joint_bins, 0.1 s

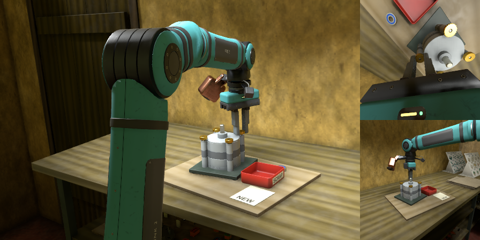R joints -8 11 90 0 78 -49, 765 96 125, 1 0 -100, -84 54 -1, 20. Camera -375 -445 509, 80 54 -26, 54 -84 -7

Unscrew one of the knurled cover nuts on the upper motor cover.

127 128 128 126 128 88 0
